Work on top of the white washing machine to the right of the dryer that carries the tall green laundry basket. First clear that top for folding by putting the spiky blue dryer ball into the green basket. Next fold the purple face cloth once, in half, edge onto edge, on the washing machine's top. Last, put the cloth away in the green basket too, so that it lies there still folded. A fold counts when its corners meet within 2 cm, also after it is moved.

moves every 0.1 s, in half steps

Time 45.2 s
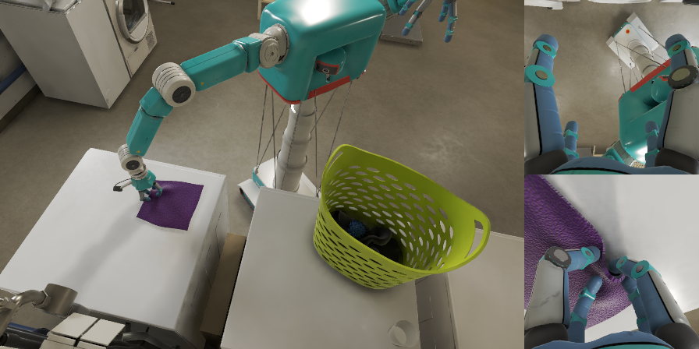C555 R412754400508600499517500599037t500475623i505500622m500525624r475500624e448646426 L614602442500600500417500444126t500573623i573500623m500427623r427500623e649582496

Rt500474501i495500496m500517502r510500499
Rt500474498m500517502r512500497
Rt500477496m500517500r512500496
Rt500483497m500517500r512500496
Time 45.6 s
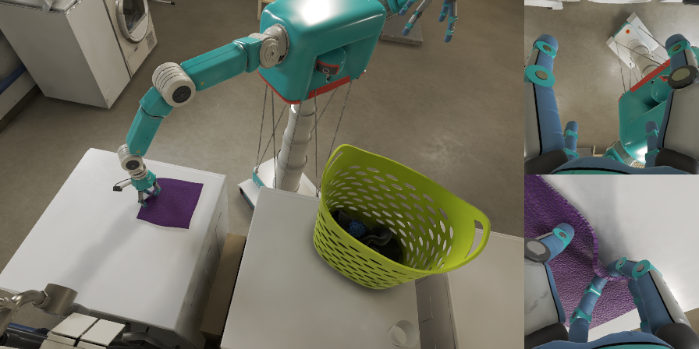C555 R412754400508600499517500599086t500440623i503500620m500539625r486500623e448646426 L614602442500600500417500444126t500573623i573500623m500427623r427500623e649582496

Rt500489499m500517500r512500496
Rt500492499m500517499r512500495
Rt500492498m500517498r513500494
Rt500492498m500517497r512500494
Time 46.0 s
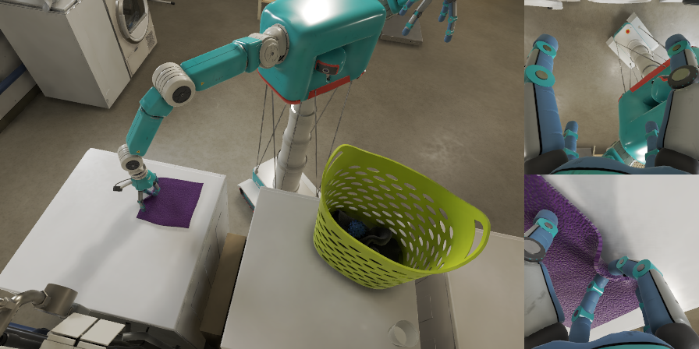C555 R412754400508600499517500599115t500427621i504500620m500555625r489500623e448646426 L614602442500600500417500444126t500573623i573500623m500427623r427500623e649582496

Rt500492498m500517496
Rt500493497m500516495
Rt500492496m500513495
Rt500492495m500510496
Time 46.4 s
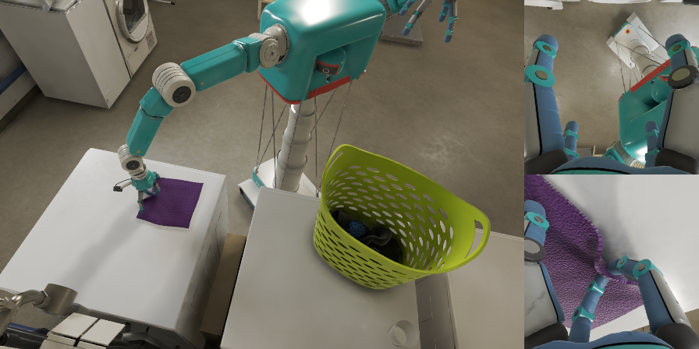C555 R412754400508600499517500599126t500417617i505500620m500574620r490500623e448646426 L614602442500600500417500444126t500573623i573500623m500427623r427500623e649582496

Rm500507497
R503490501501500504500t500495497m500505498
R513476500502500512500m500504499
R521464501504498520500m500504499
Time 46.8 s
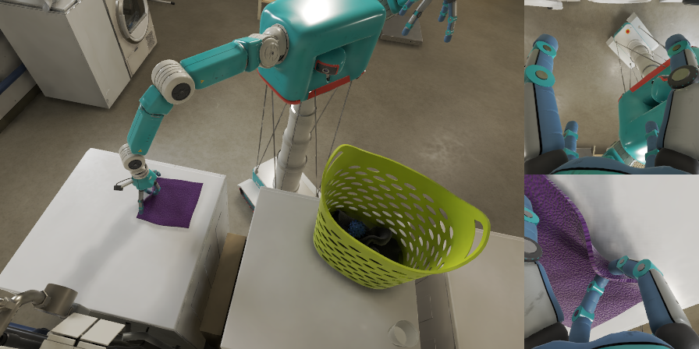C555 R413752400503600500517500599126t500409613i505500620m500581617r490500623e448641425 L614602442500600500417500444126t500573623i573500623m500427623r427500623e649582496

R528462501505498522500m500504499
R530468501503498522500m500505498
R530476501502498520500m500504498
R532482500503500516500
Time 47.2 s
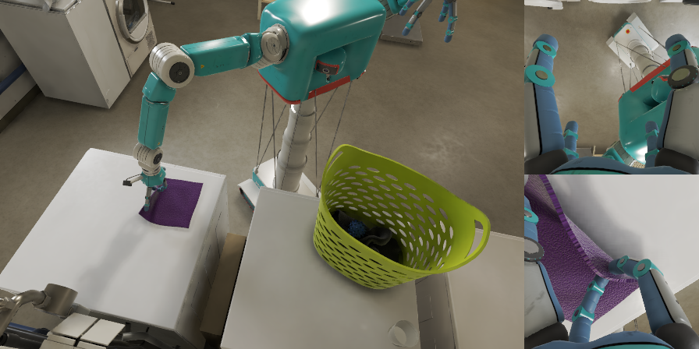C555 R418746400489599502516500599126t500409613i505500621m500586616r490500623e449630427 L614602442500600500417500444126t500573623i573500623m500427623r427500623e649582496

R532484500503500516500
R535486499504500518500
R545490496502500520500
R551494494502500520500
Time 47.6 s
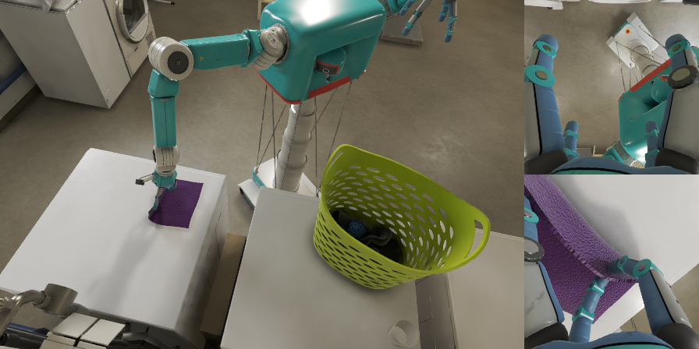C555 R428743400474597505515499599126t500409613i505500621m500588615r490500623e449626428 L614602442500600500417500444126t500573623i573500623m500427623r427500623e649582496

R552496491502500520500
R544496492501500516500
R522498497501500508500
hold
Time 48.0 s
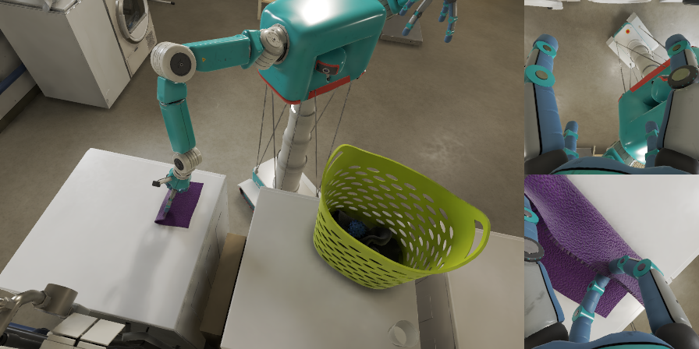C555 R436743398464593506515500599126t500409613i505500621m500588615r490500623e451627426 L614602442500600500417500444126t500573623i573500623m500427623r427500623e649582496

hold
hold
hold
hold
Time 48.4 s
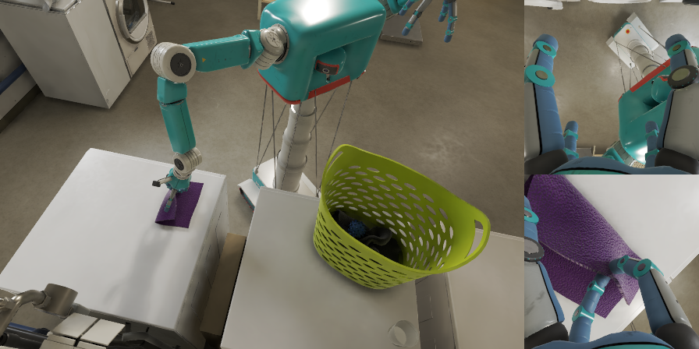C555 R436743399464593506515500599126t500409613i505500621m500588615r490500623e451627426 L614602442500600500417500444126t500573623i573500623m500427623r427500623e649582496

hold
hold
hold
hold
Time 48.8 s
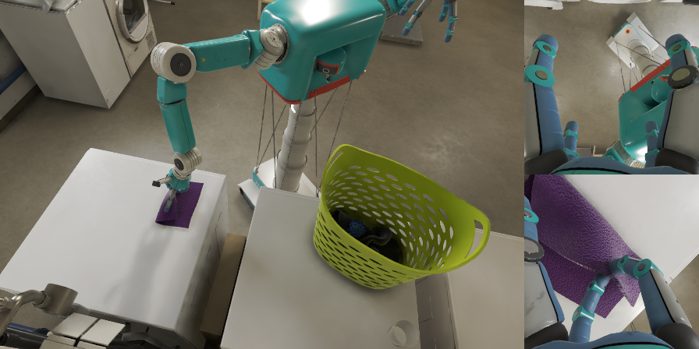C555 R436743399464593506515500599126t500409613i505500621m500588615r490500623e451627426 L614602442500600500417500444126t500573623i573500623m500427623r427500623e649582496

hold
hold
hold
hold
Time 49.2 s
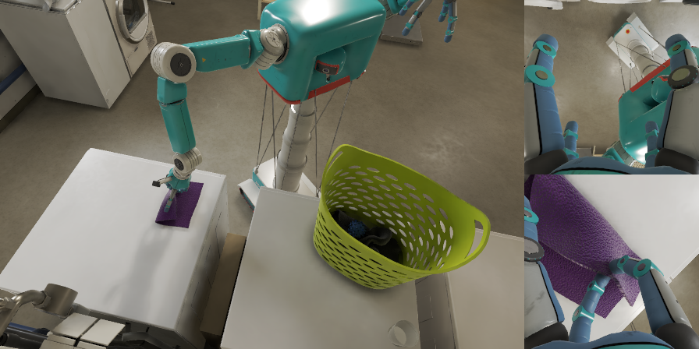C555 R436743399464593506515500599126t500409613i505500621m500588615r490500623e451627426 L614602442500600500417500444126t500573623i573500623m500427623r427500623e649582496

hold
hold
hold
hold
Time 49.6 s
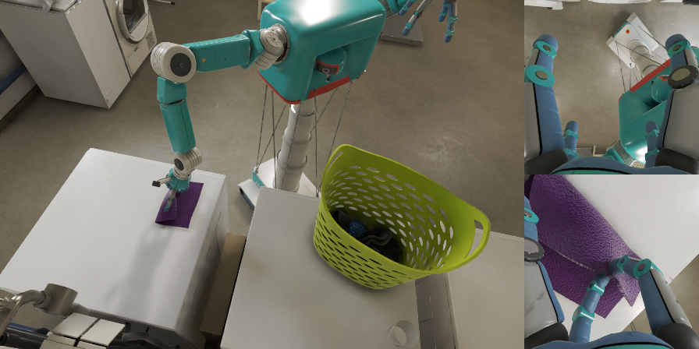C555 R436743399464593506515500599126t500409613i505500621m500588615r490500623e451627426 L614602442500600500417500444126t500573623i573500623m500427623r427500623e649582496

R521494499499502498500
R542494499499504496500
R546500498498502494500
R541506497499500492500
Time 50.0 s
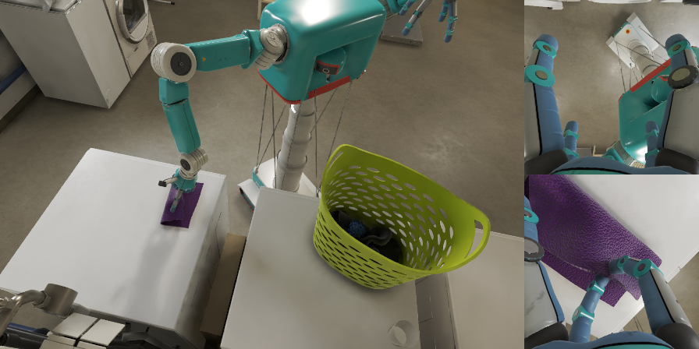C555 R443743398466594506517500599126t500409613i505500621m500588615r490500623e451627425 L614602442500600500417500444126t500573623i573500623m500427623r427500623e649582496

R524504496499500492500
hold
hold
hold
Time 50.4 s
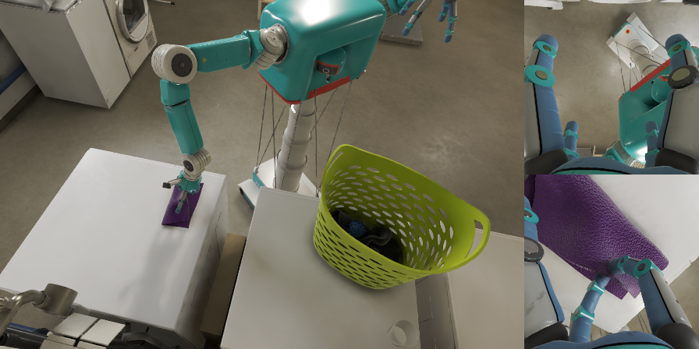C555 R446743398470595505517500599126t500409613i505500621m500588615r490500623e452627424 L614602442500600500417500444126t500573623i573500623m500427623r427500623e649582496

hold
hold
hold
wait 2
R513508500498500494500
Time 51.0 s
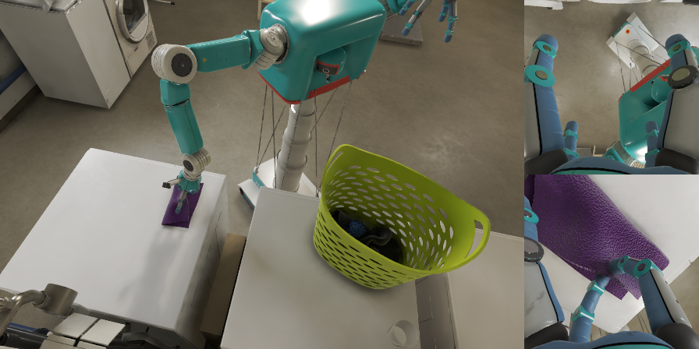C555 R446743398470595505517500599126t500409613i505500621m500588615r490500623e452627425 L614602442500600500417500444126t500573623i573500623m500427623r427500623e649582496

R525518498498500488500
R522524497496498482500
R515522495496498480500
R508512498498500488500
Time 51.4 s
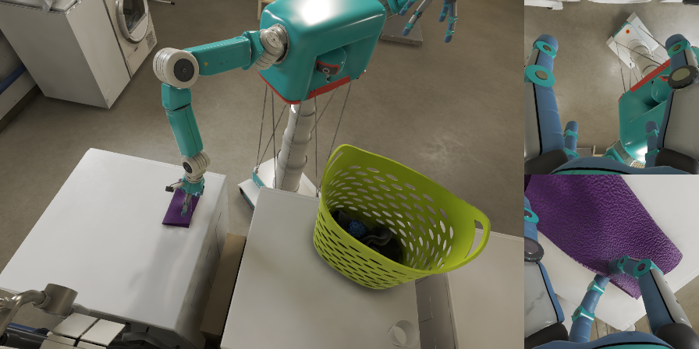C555 R451749397481598503516500599126t500409613i505500621m500588615r490500623e453629422 L614602442500600500417500444126t500573623i573500623m500427623r427500623e649582496

hold
hold
hold
R499498503
Rt500515509i509500502m500494503r495500499
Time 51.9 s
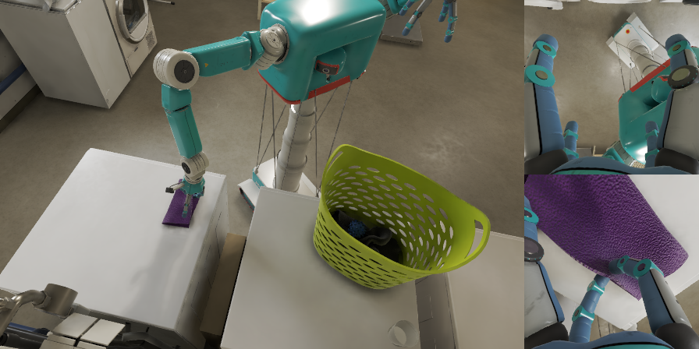C555 R451749396483598503516500599126t500409613i505500621m500588615r490500623e453630422 L614602442500600500417500444126t500573623i573500623m500427623r427500623e649582496

Rt500520511i507500500m500487507r493500500
Rt500525511i510500502m500484508r488500502
Rt500521507i516500506m500483507r484500505
Rt500517503i516500505m500483506r483500504
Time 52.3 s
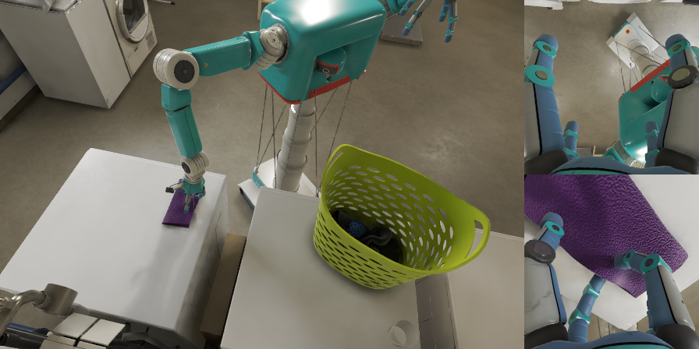C555 R451749397483598503516500599125t500435625i516500623m500573622r480500625e453630422 L614602442500600500417500444126t500573623i573500623m500427623r427500623e649582496

Rt500514500i517500504m500484504r483500503
Rt500512499i517500503m500487503r483500502
R500498500t500513498i517500502m500490501r483500501
Rt500512497i517500501m500492500r482500500
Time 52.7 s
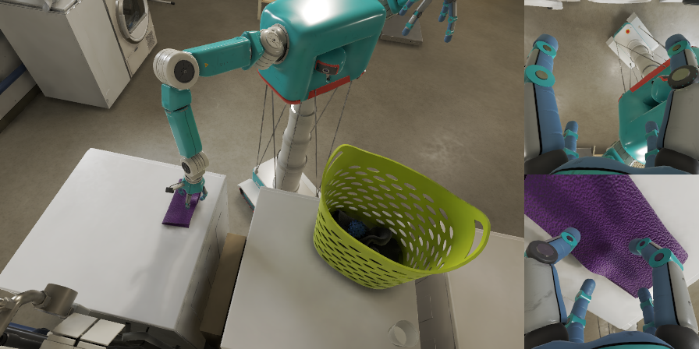C555 R451749397482598503516500599091t500452625i536500628m500556627r460500628e453630422 L614602442500600500417500444126t500573623i573500623m500427623r427500623e649582496

Ri518500500m500493500r482500499
Rt500504499i518500499m500494500r482500498
Ri518500497m500494499r482500496
Ri518500496m500495499r483500495
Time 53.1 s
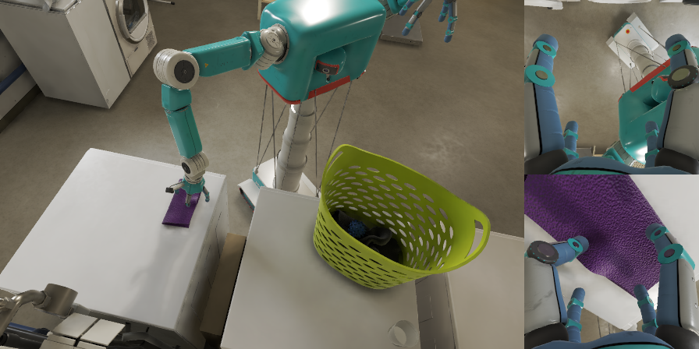C555 R451749397482598503516500599075t500460623i557500628m500548626r439500627e453630422 L614602442500600500417500444126t500573623i573500623m500427623r427500623e649582496

Rt500489500i517500495m500510497r483500494
Rt500481500i517500494r483500493
Ri517500493m500512498r484500492
Ri515500492r487500492
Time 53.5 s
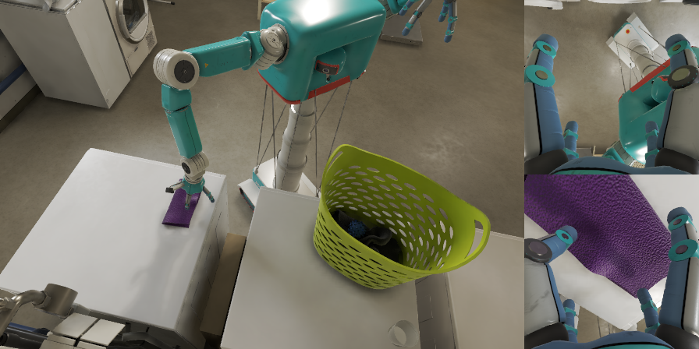C555 R451749397483598503516500599099t500444624i577500621m500557624r419500619e453630422 L614602442500600500417500444126t500573623i573500623m500427623r427500623e649582496

Rt500496500i511500493r490500493
Rr493500495
Ri506500496
Rr498500498
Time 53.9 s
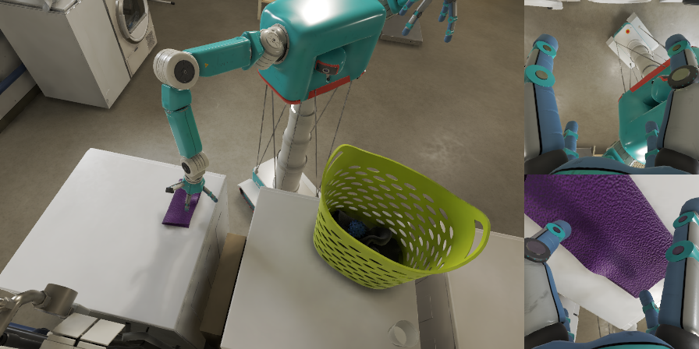C555 R451749397483598503516500599106t500440624i585500617m500559623r409500612e453630422 L614602442500600500417500444126t500573623i573500623m500427623r427500623e649582496

Ri506500496r499500499
Ri506500495
Ri506500495
Ri504500497
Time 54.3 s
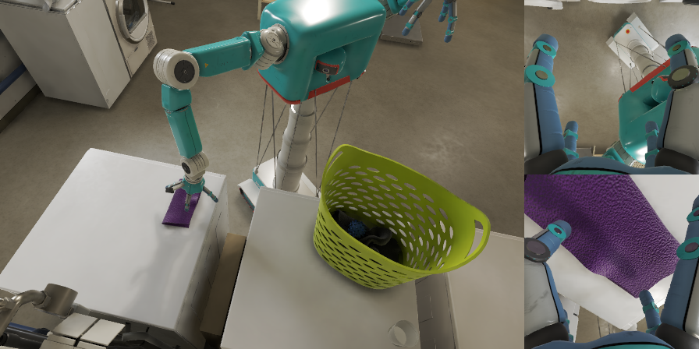C555 R451749397483598503516500599106t500440624i592500612m500559623r408500612e453630422 L614602442500600500417500444126t500573623i573500623m500427623r427500623e649582496

Ri501500499
R498498501499500498500i500500499
R488500496498502488500i502500498
R478504490497502478500i505500496
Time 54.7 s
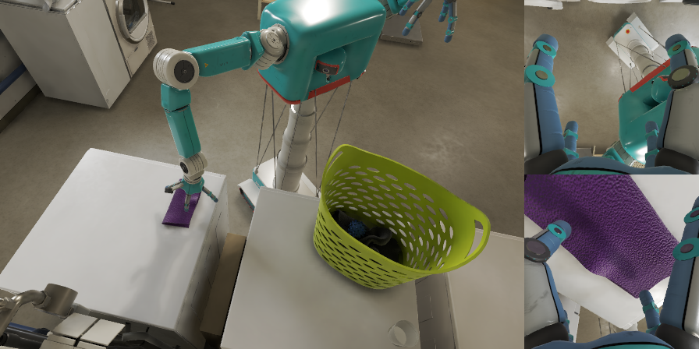C555 R450749396486599503517500599106t500440624i592500613m500559623r408500612e452630423 L614602442500600500417500444126t500573623i573500623m500427623r427500623e649582496

R477508489496502476500
R479510488496502480500
R487512492i500500499
R493512498i498500502
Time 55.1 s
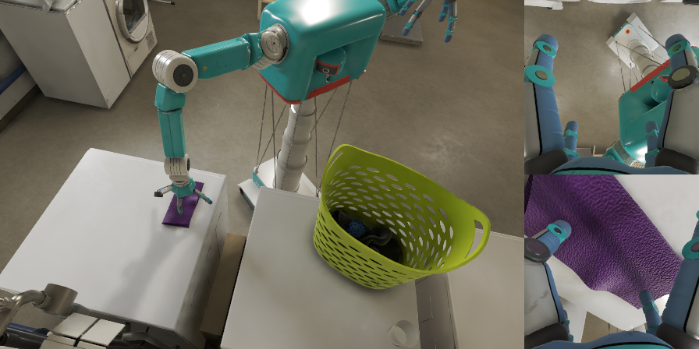C555 R446752394500600500518500598106t500440624i596500609m500559623r408500612e452632423 L614602442500600500417500444126t500573623i573500623m500427623r427500623e649582496

R498508501i497500503
Ri497500502
R499498503i499500501
hold
Ri499500500
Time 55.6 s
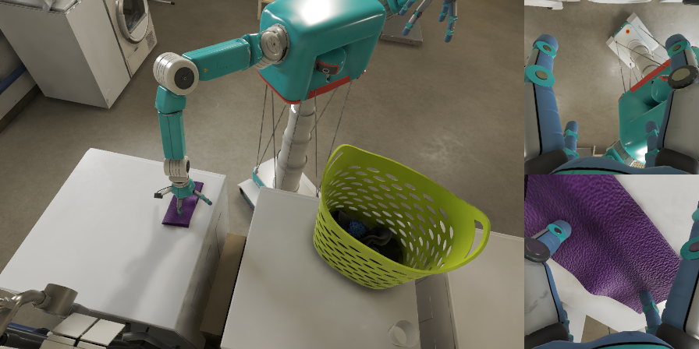C555 R446753394500600500518500598106t500440624i594500610m500560623r408500612e452633422 L614602442500600500417500444126t500573623i573500623m500427623r427500623e649582496

Ri500500499
Rt500495501i500500499m500504501
Ri500500499
Rt500494500m500505500
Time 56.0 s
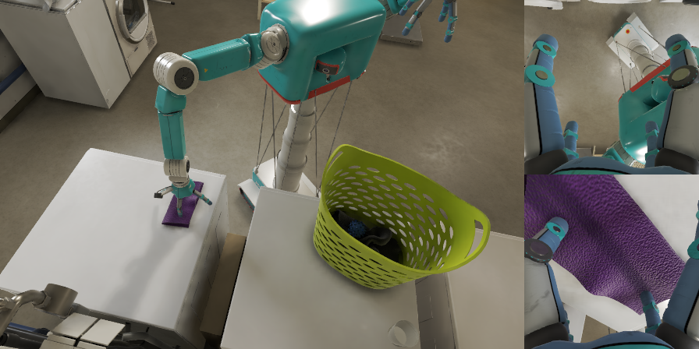C555 R446753394500600500518500598113t500436625i593500611m500562624r408500612e452633422 L614602442500600500417500444126t500573623i573500623m500427623r427500623e649582496

Rt500493499i500500501m500506500
Rt500493499m500507499
Rt500493499m500507499
Rt500493498m500507498
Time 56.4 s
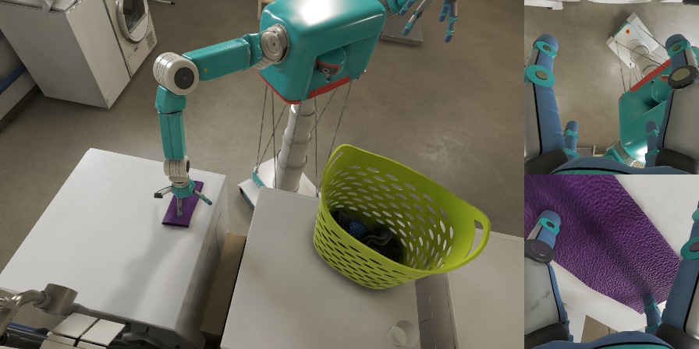C555 R446753394500600500518500598126t500428623i593500611m500569624r408500612e452633422 L614602442500600500417500444126t500573623i573500623m500427623r427500623e649582496

Rm500507498
Rm500506498
hold
hold
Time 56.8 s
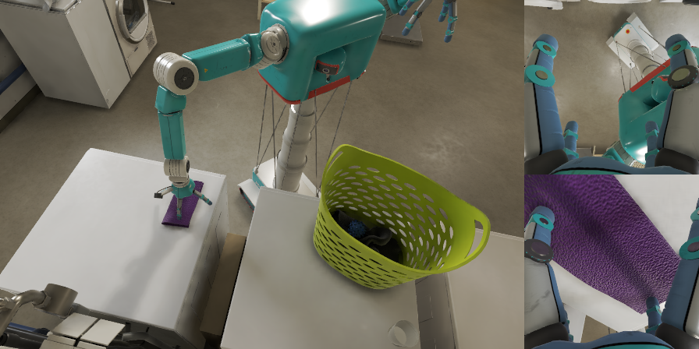C555 R446753394500600500518500598126t500424622i593500611m500575622r408500612e452633422 L614602442500600500417500444126t500573623i573500623m500427623r427500623e649582496

R507502496500504500500
R516504491500510500500m500501500
R522502484500514500500
R529498480500516500500
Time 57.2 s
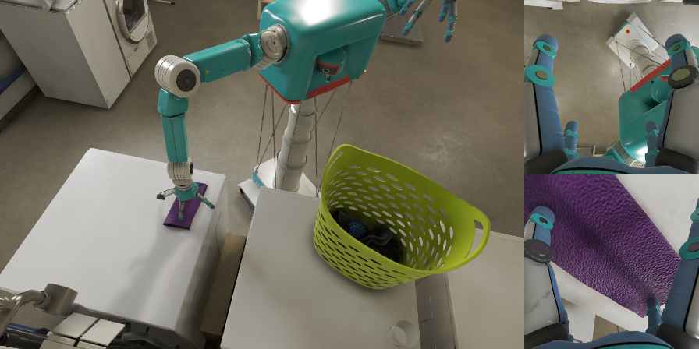C555 R450754391500600500526500596126t500425622i593500611m500576622r408500612e453634420 L614602442500600500417500444126t500573623i573500623m500427623r427500623e649582496

R531498479500516500500
R530500482499516498500
R529500480499518498500e508506491
R529498480500518500500e508506491
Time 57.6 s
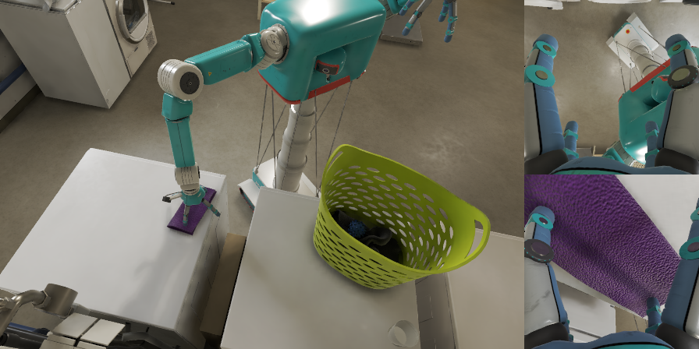C555 R456754387500600500539500592126t500425622i593500611m500576622r408500612e455635418 L614602442500600500417500444126t500573623i573500623m500427623r427500623e649582496

R530498482500518500500e508506491
R531500479500518500500
R529500480500516500500
R527498481500516500500
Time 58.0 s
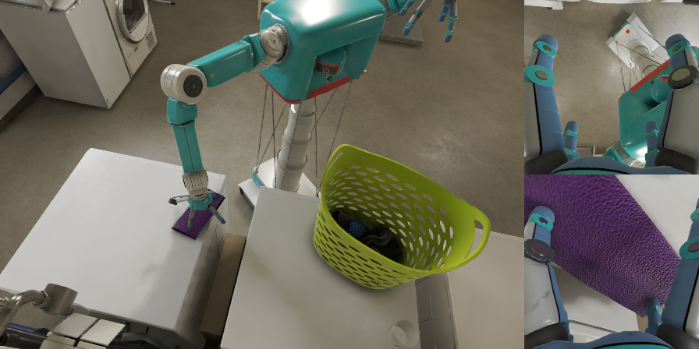C555 R463754382500600500551500586126t500424622i593500611m500576622r408500612e458636415 L614602442500600500417500444126t500573623i573500623m500427623r427500623e649582496

R518498490500510500500
hold
hold
hold
hold
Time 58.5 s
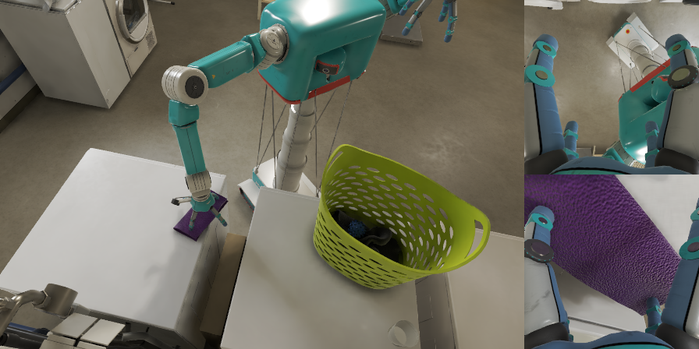C555 R464754381500600500553500585126t500424622i593500611m500575622r408500612e459636414 L614602442500600500417500444126t500573623i573500623m500427623r427500623e649582496

R498472501
R501446504499500503500
R512442517494496508500
R521450533490490516500
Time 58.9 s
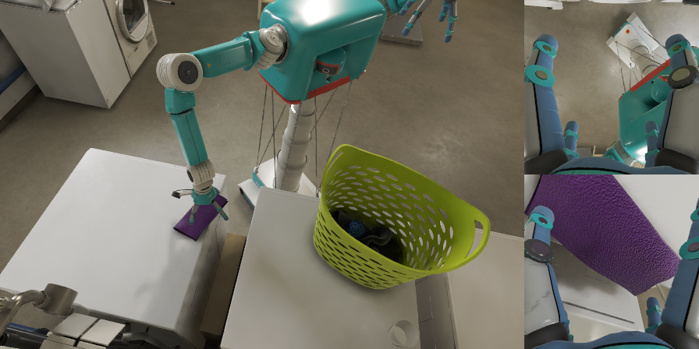C555 R466744383495600497551505586126t500424622i593500611m500576622r408500612e455630419 L614602442500600500417500444126t500573623i573500623m500427623r427500623e649582496

R528466541488488521500
R531482543485486524500
R533490542483486525500
R533492542481488525500
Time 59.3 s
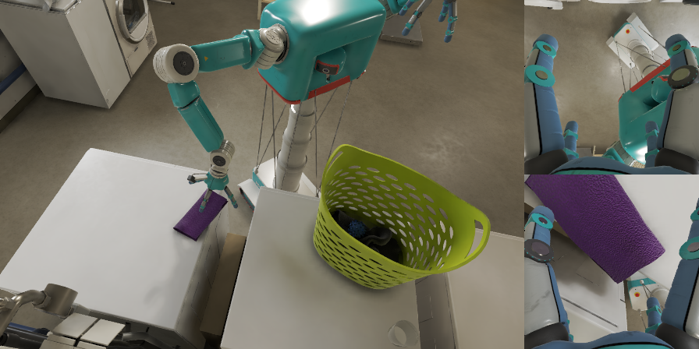C555 R473740392478596484539523589126t500424622i593500611m500576622r408500612e453627423 L614602442500600500417500444126t500573623i573500623m500427623r427500623e649582496

R530494541481490525500
R530496539481490525500
R529500537482492527500
R528504535480492528500e537554452
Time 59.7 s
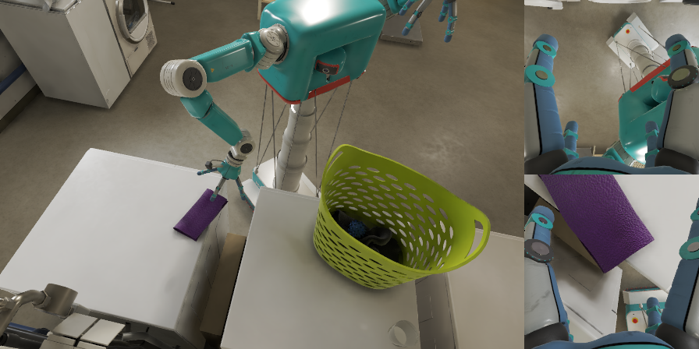C555 R479740400461587469526543586126t500424622i593500611m500576622r408500612e458632416 L614602442500600500417500444126t500573623i573500623m500427623r427500623e649582496

R526504534479494526500e545562452
R524502534481494525500
R515500520487496517500
hold
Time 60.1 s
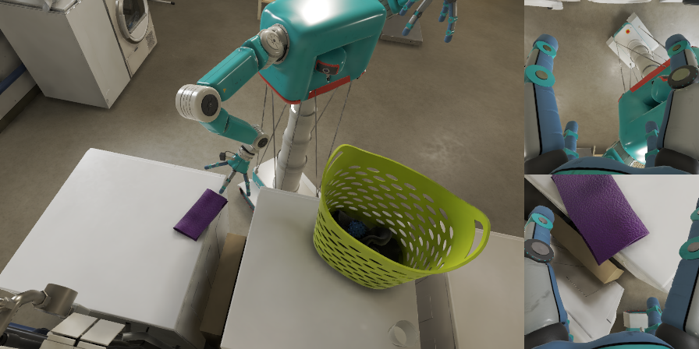C555 R483740405451576458516556582126t500424622i593500611m500576622r408500612e468645407 L614602442500600500417500444126t500573623i573500623m500427623r427500623e649582496

R499498503
R499498503500500500500
Rt500503501i504500496m500496501
Rm500494502
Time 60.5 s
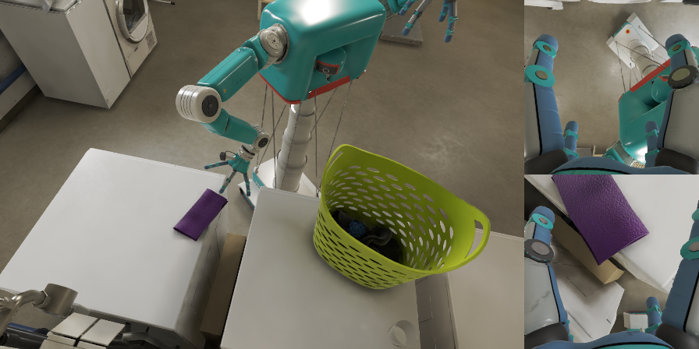C555 R483741406451576457516556581126t500425622i593500611m500575622r408500612e468645407 L614602442500600500417500444126t500573623i573500623m500427623r427500623e649582496

Rm500483505
Rm500483505
R498496501m500483504
Rm500482503
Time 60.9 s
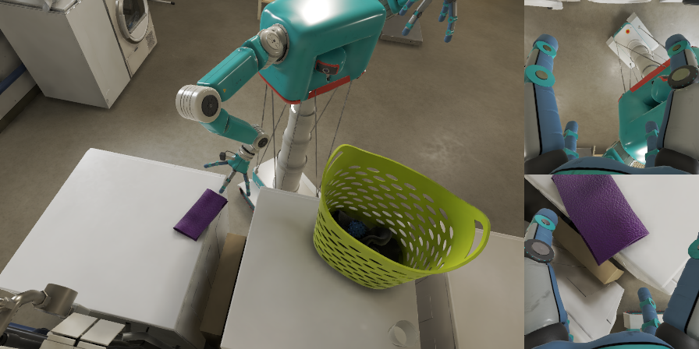C555 R483740406451576457516556581115t500427623i597500608m500556628r408500612e468645407 L614602442500600500417500444126t500573623i573500623m500427623r427500623e649582496

Rm500482502
Rm500482500
Rm500482499
Rm500483498
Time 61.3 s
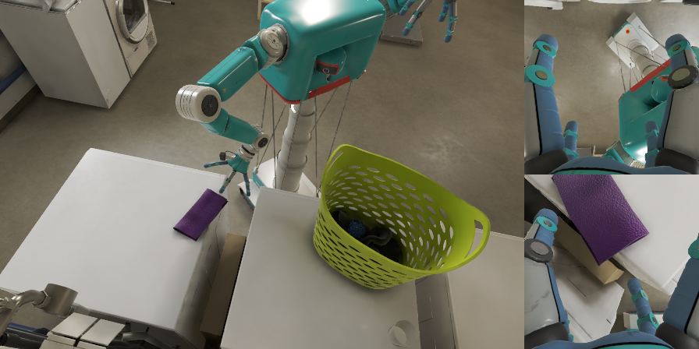C555 R483740406451576458516556581094t500427623i597500608m500534628r408500612e468645407 L614602442500600500417500444126t500573623i573500623m500427623r427500623e649582496

Rm500484498
Rm500485497
Rm500486497
R498502501m500487497
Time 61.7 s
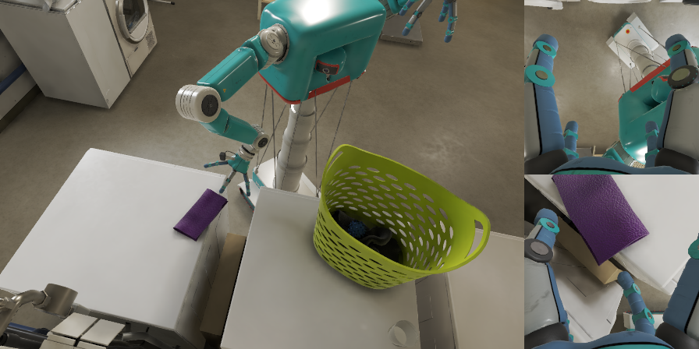C555 R483740406451576458516556581079t500427623i597500608m500519626r408500612e468645407 L614602442500600500417500444126t500573623i573500623m500427623r427500623e649582496

R496528499t500499500
R492560496
R491574492t500499500
R491574490t500499500m500499499e529554491
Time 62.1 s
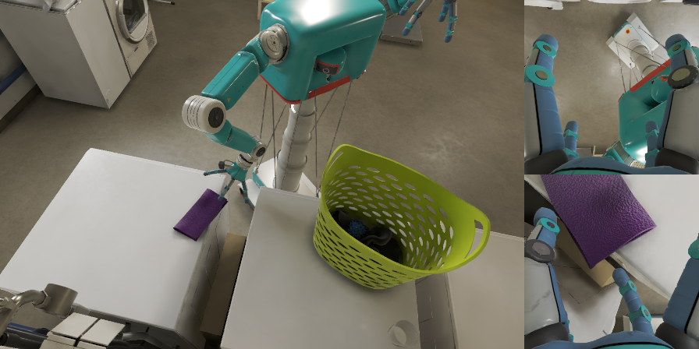C555 R482752404450576458516556581071t500426623i597500607m500511624r408500612e471653405 L614602442500600500417500444126t500573623i573500623m500427623r427500623e649582496

R492556482e525536492
R491534471
R491516465
R490504463
